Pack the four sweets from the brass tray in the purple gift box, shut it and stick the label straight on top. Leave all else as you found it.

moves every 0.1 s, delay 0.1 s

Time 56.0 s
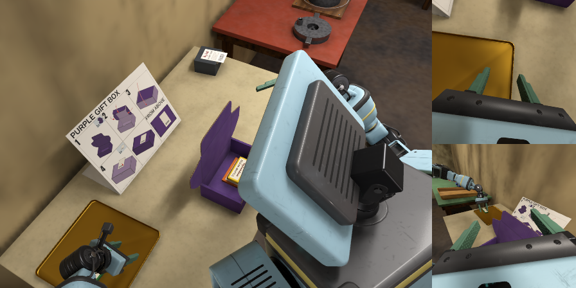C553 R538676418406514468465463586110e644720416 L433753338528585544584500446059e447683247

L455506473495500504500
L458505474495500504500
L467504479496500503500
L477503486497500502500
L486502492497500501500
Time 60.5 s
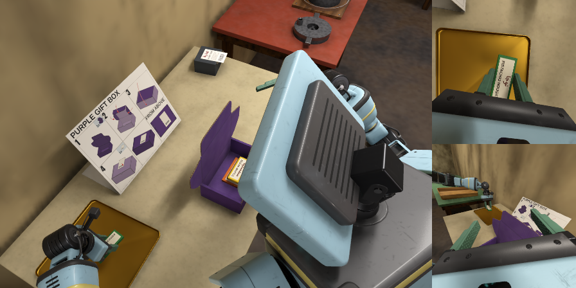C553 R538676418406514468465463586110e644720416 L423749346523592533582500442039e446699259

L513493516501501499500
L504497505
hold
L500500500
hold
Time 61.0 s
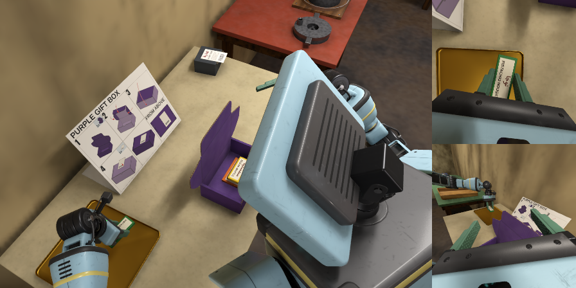C553 R538676418406514468465463586110e644720416 L429745353524591533581500441039e446702264

B500498501
B499494504
B498490506
L501499500 B497486509
B496483511
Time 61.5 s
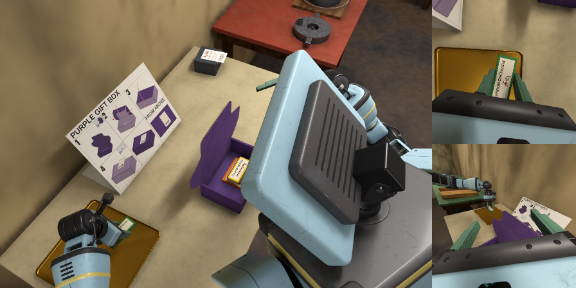C553 R538676418407514467464463586110e645720417 L431745353524591533581500442039e448702264

B495479514
B494476515
B494473517
B494470519
B493468521
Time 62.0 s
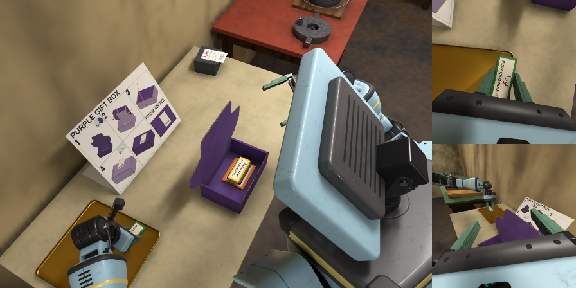C553 R544676419409514462459463584110e650720424 L440745348522591534584500446039e462702261

B493465523
B493464523
B492463524
B492462524
B492462525
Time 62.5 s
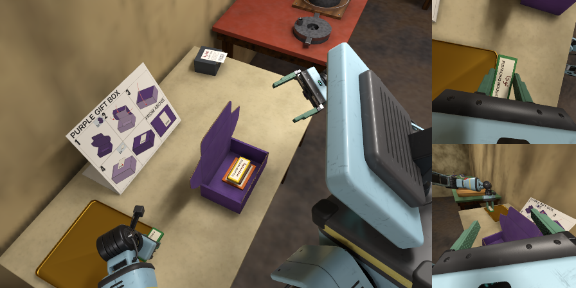C553 R553676423412514454452463580110e658720436 L455745343519591536589500453039e485702257

B492462524
B492463524
B492463524
B493465523
B493466521
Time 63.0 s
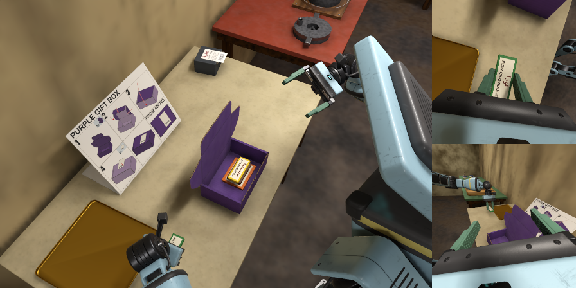C553 R562676427417514446445463575110e665720450 L472745338516591538592500462039e510702256

B493469520
B494472519
B495474517
B495477514
B495481512
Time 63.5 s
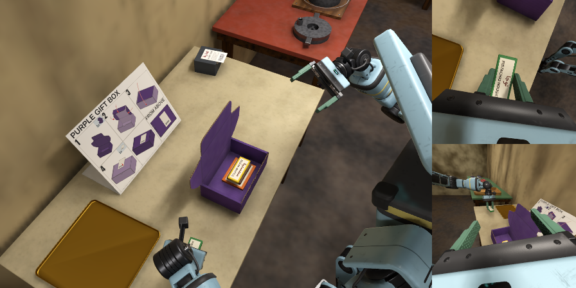C553 R569676431421514440440463571110e670720462 L486745336513591539595500469039e529702256

B496484510
B498488508
B499492505
B499496503
hold
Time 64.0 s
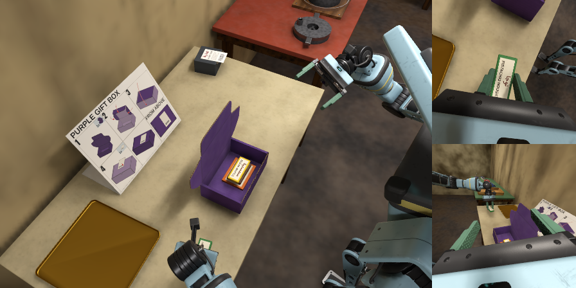C553 R573676433423514437437463569110e672720467 L493745335511591539596500472039e539702257

hold
hold
hold
hold
hold
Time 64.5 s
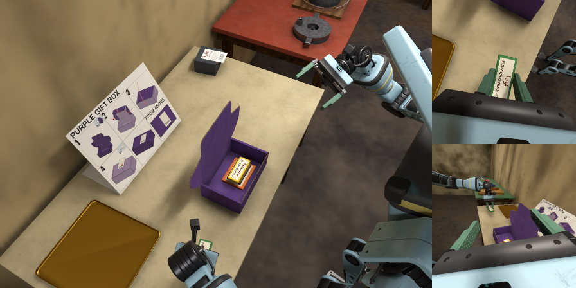C553 R572676433423514437437463569110e672720467 L493745335511591539596500473039e539702257

hold
L501500503
L506500517500501500500
L512500533500502500500
L516500544500503500500
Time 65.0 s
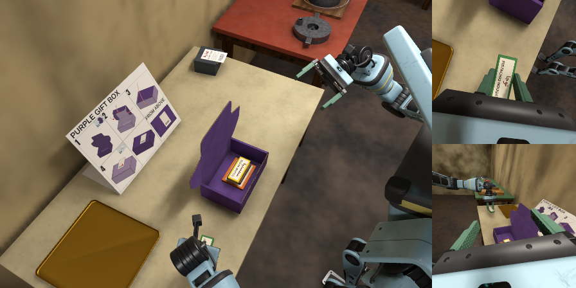C553 R572676433423514437437463569110e672720468 L495745340512591539596500472039e539703259

L517501549500503500500
L518501551500503500500
L518500551500503500500
L518500550500503500500
L519501550501503500500
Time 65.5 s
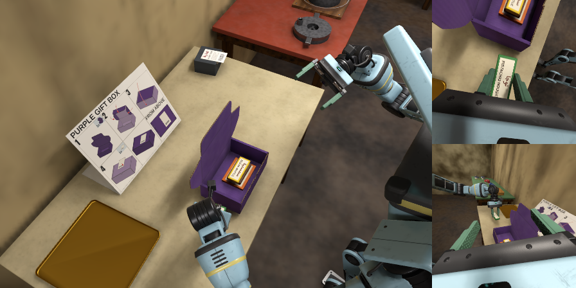C553 R572676433423514437437463569110e672720468 L504746367514591538594499466039e534712278

L519501550501503500500
L518500550500504501500
L518500550500503501500
L518501551500503500500
L518501551500503500500e506502548
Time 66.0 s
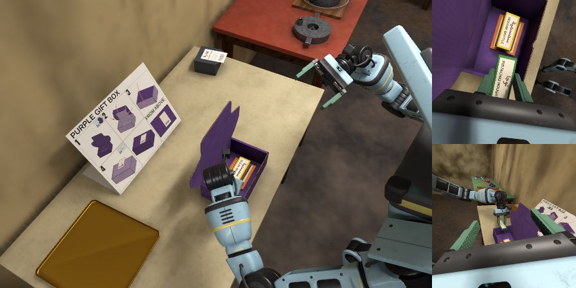C553 R572676433423514437437463569110e672720468 L514746394516591537592500460039e532715302

L518500550500503500500
L519501549501503500500
L517501547501503501500
L513506535500502501500
L508510521
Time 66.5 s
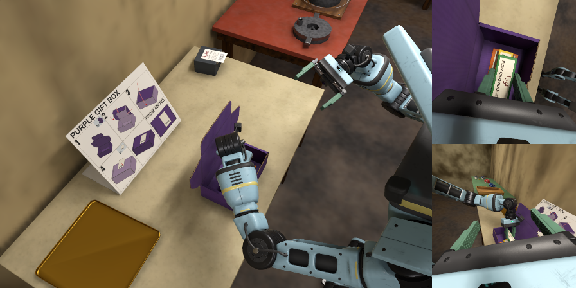C553 R572676433423514437437463569110e672720468 L523747421518591536589500455039e536714327

L503511509
L501508502
L500504500
hold
hold
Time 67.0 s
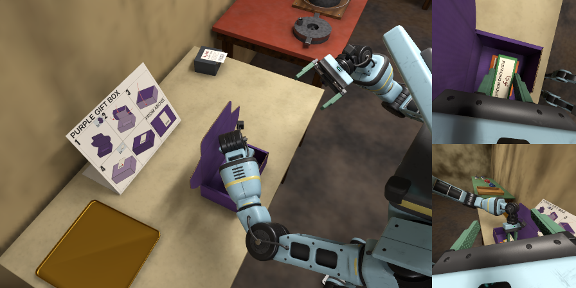C553 R572676433423514437437463569110e672720467 L525752425518591536589500455039e538714333

L502514499
L503527499
L503528500
L502519502500500500512
L501511501
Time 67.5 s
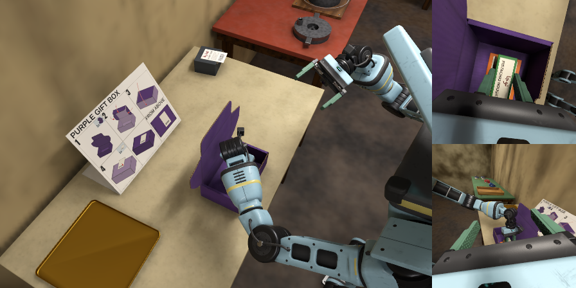C553 R572676433423514437437463569110e672720468 L526761425518591536589500455039e540717332

hold
hold
hold
hold
L499483498
L496465495501501500500
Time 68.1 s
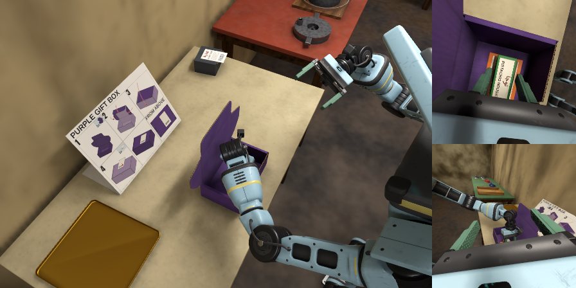C553 R572676433423514437437463569110e672720468 L526762425518592536589500455051e541718332

L492455490503501502500e489491488
L488455485505500505500
L485455482507500507500
L483455480509501508500
L482456480509501508500
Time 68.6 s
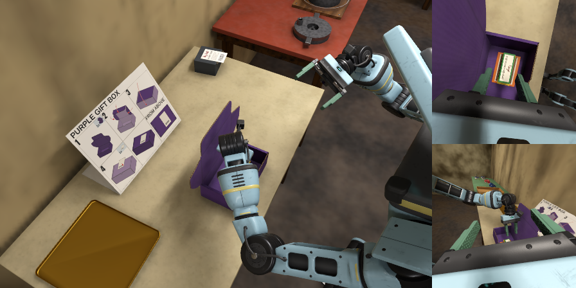C553 R572676433423514437437463569110e672720467 L520738418511589544588512454051e535713324

L482455480509501508503
L482455480509501508500
L483456480509501508500
L481456480508501508500e493489481
L479456481507501507500
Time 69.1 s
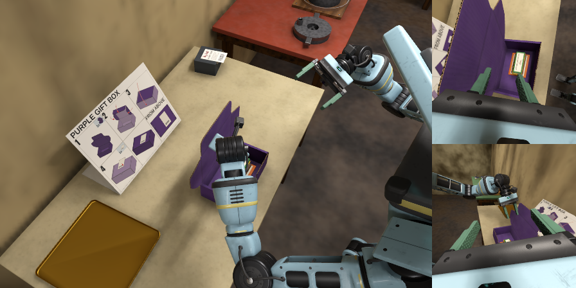C553 R572676433423514437437463569110e672720468 L511713406498581559584534457054e528707310

L476458485505501505500
L474461489503501503500
L478470493502500501500
L484480496
L490489498
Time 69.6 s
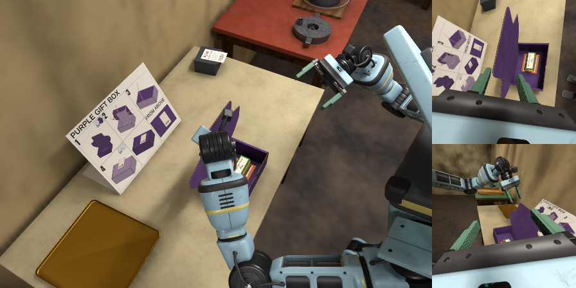C553 R572676433423514437437463569110e672720467 L499694400493576565581542459054e524698306

L494493499
hold
hold
hold
hold
L499508507
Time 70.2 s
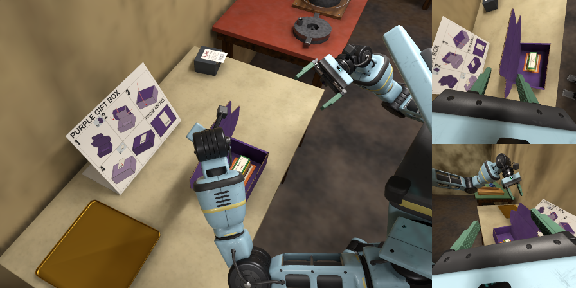C553 R572676433423514437437463569110e672720467 L496691399493576565581542459054e524695307

L499516514
L499519517
L498517516500500501476
L499520517501500501500
L500523518502500502466
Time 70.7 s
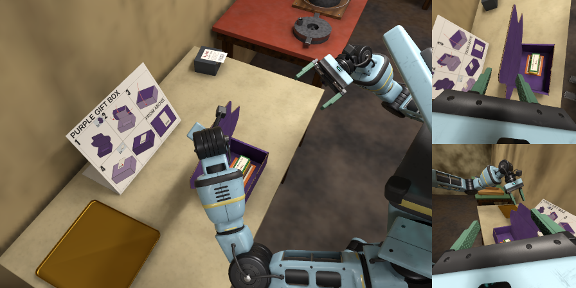C553 R572676433423514437437463569110e672720468 L496698406493576564581542459046e525698311

L503518512503500506500
L505509503505500511500
L507509499507500514500
L508510498508500516500
L508511498508500516500e509523479
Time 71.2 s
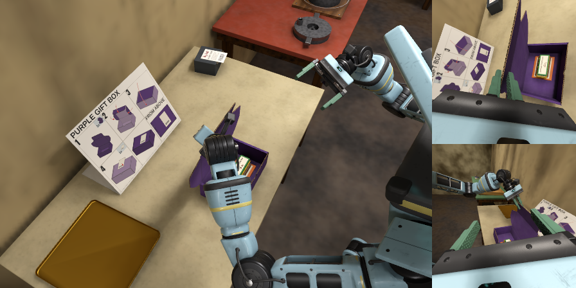C553 R573676432423514437437463568110e673720467 L497704410482568571573557463013e527705307

L507512498508500516500
L506511498508500516500
L505510498508500516500
L504510498508499516500
L503511498509499517529
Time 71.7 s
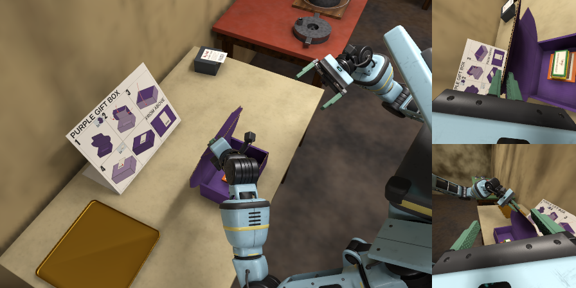C553 R573676433423514437437463569110e672720468 L501708408465549580552581473012e532715296

L503511498509500517500
L503511498508500516500
L503510499508500515500
L505510501508501514500e538542506
L502514500507500514500e559558518
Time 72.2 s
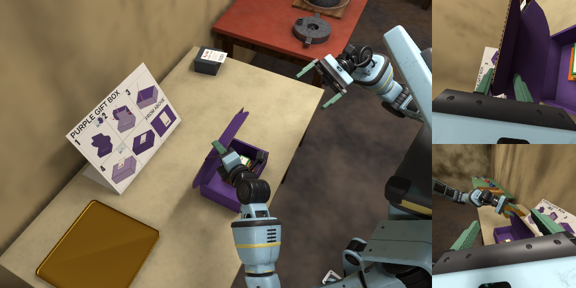C553 R573676433423514437437463569110e672720468 L503712407454523586524596488042e541726289

L499520498507498515500e562551518
L497522498507498514500e547532510
L497521498505499510500e531519505
L497517499503499506500e518510503
L496514500502499504500e510505502
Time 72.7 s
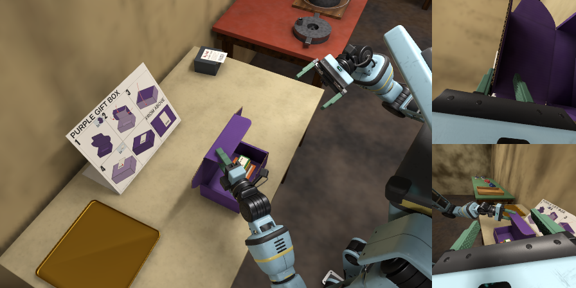C553 R573676433423514437437463569110e672720468 L504720407451500587500600500042e565747295

L496513501
L497511500498499498500
L499502499496500493500
L500489499493500487500
L500481499491500484500
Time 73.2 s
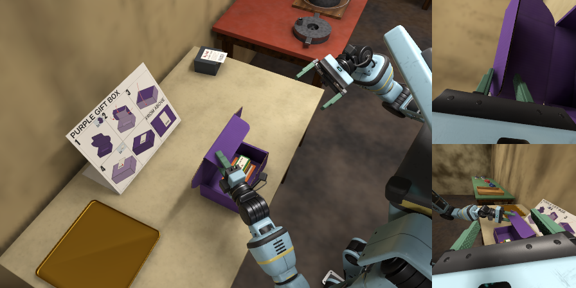C553 R573677433423514437437463569110e673720467 L504723407451499587499600501042e568748296

L499478500491500483500
L501477494491500483500
L507478483492500485500
L513478471493500487500
L516478463494500490500
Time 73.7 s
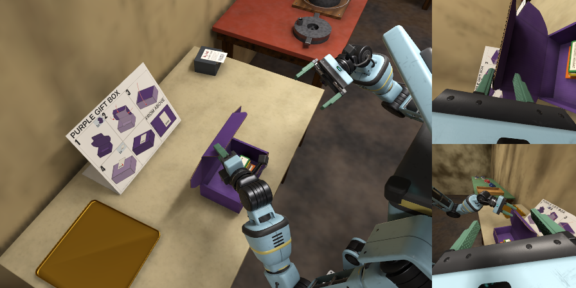C553 R572676433423514437437463569110e672720468 L505711404454527585529595485041e558743302

L512484468496500490500e491493488
L500497482498499488500
L491506492499497486503
L487509494498496485500
L487509494498496484500
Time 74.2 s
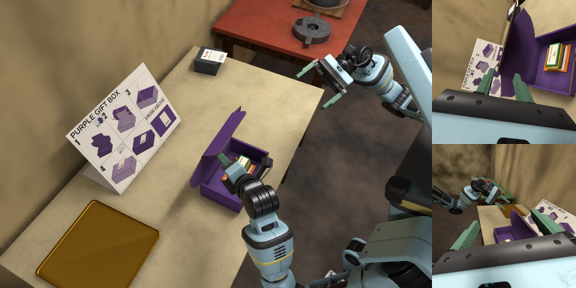C553 R572676433423514437437463569110e672720467 L508706391460542582550585481044e553739298

L487510493499496483500
R494507505501501497492 L487510493499496483503
R482519514502503492500 L487509494499496483500
R471529522503504488488 L486509494498496483500e494495509
R466535526503505485500 L487509493498496484500
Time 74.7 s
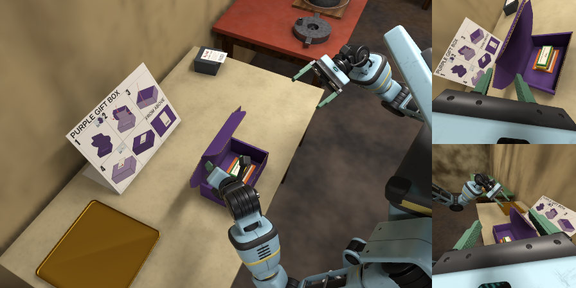C553 R569680435423519439436466569102e671718468 L501711387470555578575564484047e550736300

R465537528504506484490 L487509493498496483503
R466537527504506484500 L488509493499496483500
R466537527504506484490 L488509493499496484500
R465537528504506484500 L487509493498496484500
R465536528504506484489 L487509493498496484503
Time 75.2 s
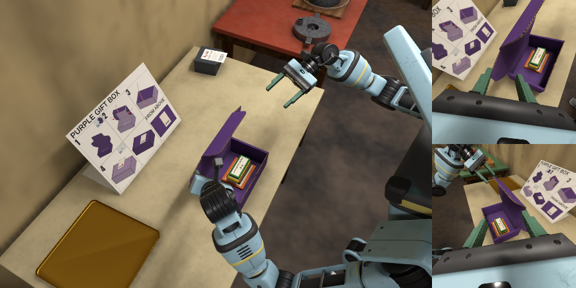C553 R550700450427545448435480573071e658711469 L494716383483565575592537489050e546733304

R466537528504506484500 L488508493499496484500e493493508
R470532524504505486495 L490507494499496486500
R477525519504504489500 L493505497499497490500
R485516513503503492500 L495502498499498494500
R491509508501503496500 L498502498499499496500
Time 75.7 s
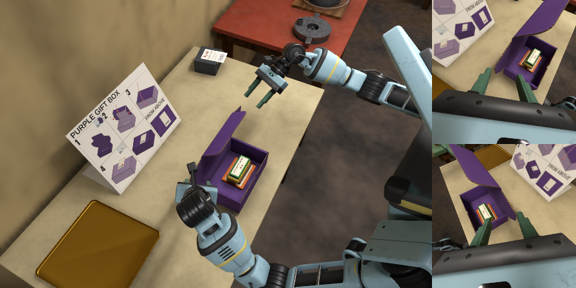C553 R534718463439566457438492578055e639701465 L488720380496569572599510495053e542729307

R496504504501502498500
R499502501
R500500500500500500500 L500500500500500500500
R500500500
hold
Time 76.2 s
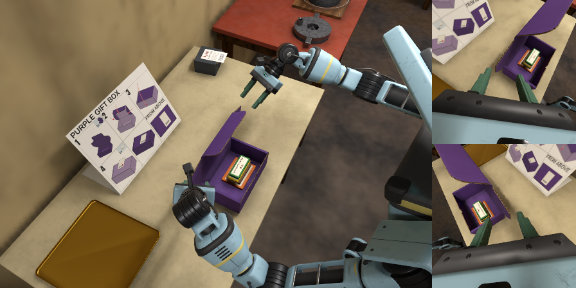C553 R531721465441570460439494579055e636698463 L487721379498570572600507496053e542728307

R496504498 L498504505500500499500
R490512494499501498500 L496511513499501498500
R487518492498501497500 L495516518498501497500
R486517492498501497500 L494517519498501497500
R486518491499502498475 L496518520499500498476
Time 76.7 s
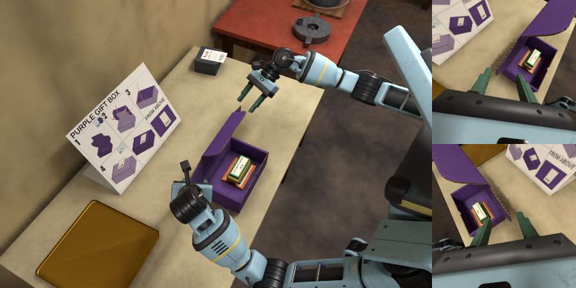C553 R528725463442570459440496580055e632698460 L486725384501571571600503495053e541727310

R483521487500502499500 L500521521
R486521487500505499461 L504520518500495500461e511510511
R494512491500510500500 L505512510500490500500
R502505493500514500500 L507505504500486500500
R505504493500517500500 L508504501500483500500
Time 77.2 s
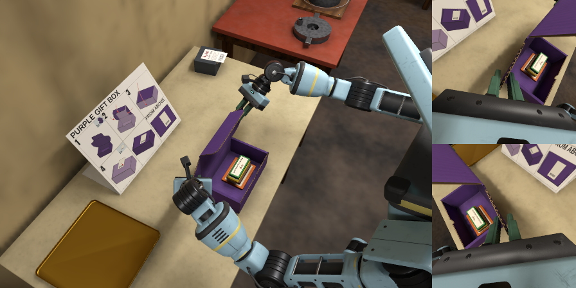C553 R521734457440571464447499585013e628701455 L486734393498571570600501502013e544729316

R504504492500518500500 L508503501500482500500
R503504491499518500500e515517502 L508502502500482500500
R501504490499518500500 L508502503500481500500
R500504491499518500500 L507502503500481500500
R501501491499519500506 L507501504500481499506e512509502
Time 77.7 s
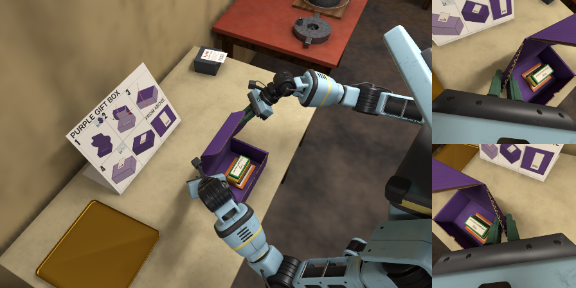C553 R524735453432571485477499597012e637710458 L490735394475571566594501534012e553738315

R501501490500519500500 L508501505501481499500e507506499
R499501489500518501508 L508501506501481500509e504503498
R498501490499519501500 L508500507500481500500e498499498
R498501491499519500504 L507499508500482500504e483489490
R497501491500519500500 L506499509500482500500e466475480
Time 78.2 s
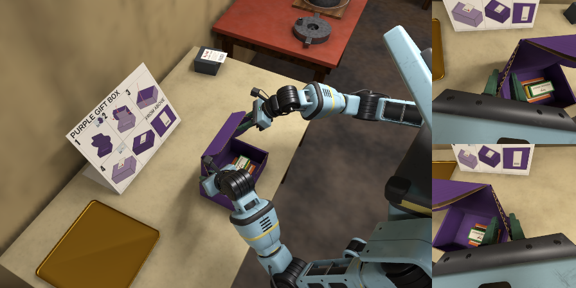C553 R524736449430571509512500599025e637715455 L494735396454571554576500565024e556740315

R496501492500519500500 L505500507500482500500e458464481
R496501493500519500500e485495489 L503502505500482499500e462462490
R499500498500513500521e491490499 L500502500500487499522e473470494
R502499506500503500500 L497501495500497499500
R504500510500493500500e510491516 L496501492500507499500
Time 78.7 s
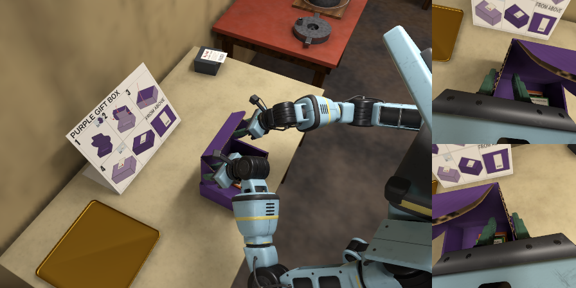C553 R522736445436570530542500591043e630714449 L496735399439570537552500585043e538724307

R504500508500486500500e514489521 L495500493500515500500
R503498508500482499500 L494498494500518500500
R503498508500481499500 L495497493500519500500
R509489509500482500500 L497489487500518500500
R520478509500483500500 L503478479500517500500
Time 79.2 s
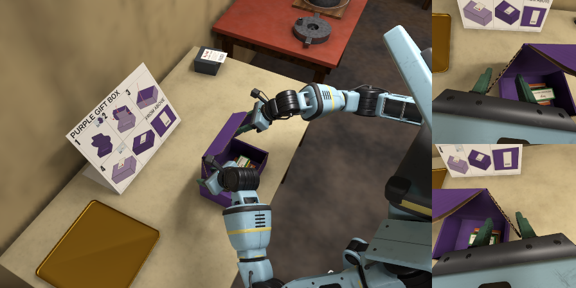C553 R524735450431571513519500598050e637709458 L493735395451571550572501570050e535720296

R526471510500487500470 L506471474501513501470
R527472513500493500500 L504471470500507500500
R520482513500497503473 L498482476503503501473
R508496513500499509500 L493497486508501504500
R501508512500500512496 L491509493510500506495e511504475
